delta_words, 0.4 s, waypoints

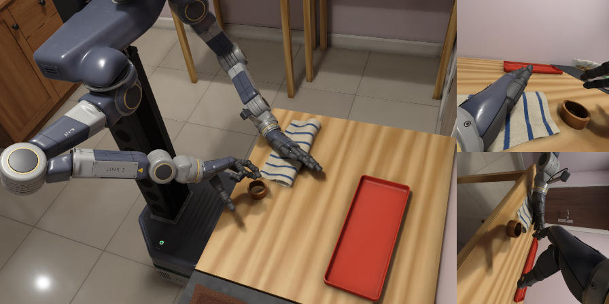R -110 936 711, 62 67 -41, 55 0 84, 96, tips 15 -12 123, 23 105 125, 6 106 126, -10 40 66, -21 39 60. L -2 1018 816, -15 57 -81, -86 32 39, 29, tips 55 -104 74, 27 -144 97, 5 -153 102, -18 -145 97, -41 -122 85. Base. Camera 1027, -12 73 67, 99 16 0

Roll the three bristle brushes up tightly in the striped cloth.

R right 0t500500501i500501500m500500500r500500500l500500500 L right 11 up 4 near 5 tipaway 0t500500500i500500500m500500501r500501500l500500500 B500500500
